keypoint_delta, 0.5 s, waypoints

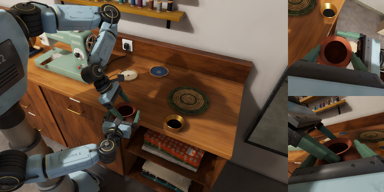R -82 616 582, 23 4 97, 97 1 -23, 110. L -85 607 588, 55 82 -14, -25 0 -97, 89. Camera 742, 0 67 74, 100 0 0

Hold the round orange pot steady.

R502500509501500501500500500 L499499500503500508499500491
